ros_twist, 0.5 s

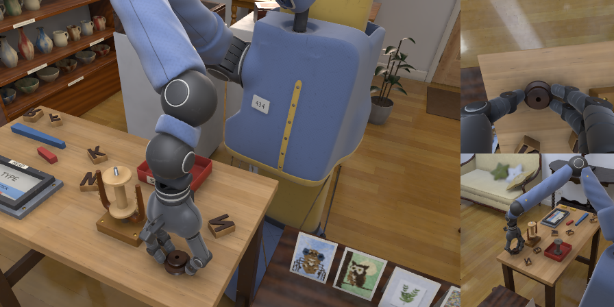R 713 67 27, 0 0 -100, -2 -100 0, 44, tips 0 -34 176, 15 33 178, -15 33 178. Base. Camera 1063 384 646, -69 -41 -60, -54 84 4

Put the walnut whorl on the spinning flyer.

twist: {linear: {x: -0.001, y: -0.015, z: 0.188}, angular: {x: 0.01, y: -0.01, z: 0.59}}
gripper: {position: 0.029}
thumb: {thumb_x: 0.000, thumb_y: 0.000, thumb_z: 0.000}
index: {index_x: 0.000, index_y: -0.003, index_z: 0.000}
middle: {middle_x: 0.000, middle_y: 0.000, middle_z: 0.000}
cmd_vel: {linear: {x: 0.000, y: 0.000}, angular: {z: 0.000}}
